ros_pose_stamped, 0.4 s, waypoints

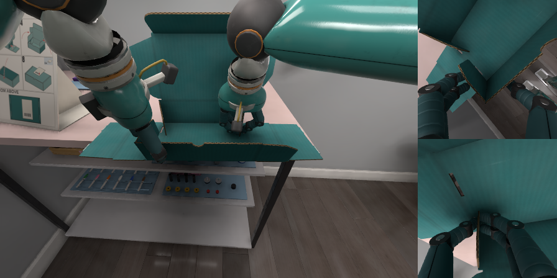R 533 -68 820, 41 -4 -91, 17 98 3, 0, tips 0 -22 145, 12 -7 141, -12 -6 142. L 430 113 856, 34 2 -94, -74 -62 -28, 64, tips 0 41 145, 12 -41 147, -12 -39 146. Base. Head 0 38. Camera 192 0 1048, 79 0 -61, 0 -100 0
right_pose: {position: {x: 0.5330, y: -0.0679, z: 0.8196}, orientation: {x: 0.087, y: 0.973, z: -0.002, w: 0.213}}
right_gripper: {position: 0.0000}
right_thumb: {thumb_x: 0.0000, thumb_y: -0.0221, thumb_z: 0.1446}
right_index: {index_x: 0.0115, index_y: -0.0065, index_z: 0.1412}
right_middle: {middle_x: -0.0115, middle_y: -0.0063, middle_z: 0.1424}
left_pose: {position: {x: 0.4299, y: 0.1133, z: 0.8560}, orientation: {x: -0.885, y: 0.431, z: -0.153, w: 0.084}}
left_gripper: {position: 0.0636}
left_thumb: {thumb_x: 0.0000, thumb_y: 0.0407, thumb_z: 0.1454}
left_index: {index_x: 0.0115, index_y: -0.0408, index_z: 0.1466}
left_middle: {middle_x: -0.0115, middle_y: -0.0392, middle_z: 0.1464}
base: {forward: 0.0000, left: 0.0000, turn_left: 0.000}
head: {pan: 0.000, tilt: 0.664}

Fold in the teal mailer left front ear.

right_pose: {position: {x: 0.5333, y: -0.0712, z: 0.8027}, orientation: {x: 0.086, y: 0.975, z: -0.004, w: 0.205}}
right_thumb: {thumb_x: 0.0000, thumb_y: -0.0107, thumb_z: 0.1415}
right_index: {index_x: 0.0115, index_y: -0.0103, index_z: 0.1418}
right_middle: {middle_x: -0.0115, middle_y: -0.0065, middle_z: 0.1420}
left_pose: {position: {x: 0.4347, y: 0.0765, z: 0.8531}, orientation: {x: -0.958, y: 0.241, z: -0.136, w: 0.076}}
left_gripper: {position: 0.0634}
left_thumb: {thumb_x: 0.0000, thumb_y: 0.0410, thumb_z: 0.1454}
left_index: {index_x: 0.0115, index_y: -0.0406, index_z: 0.1466}
left_middle: {middle_x: -0.0115, middle_y: -0.0403, middle_z: 0.1464}
base: {forward: 0.0007, left: -0.0001, turn_left: 0.000}
head: {pan: 0.002, tilt: 0.658}
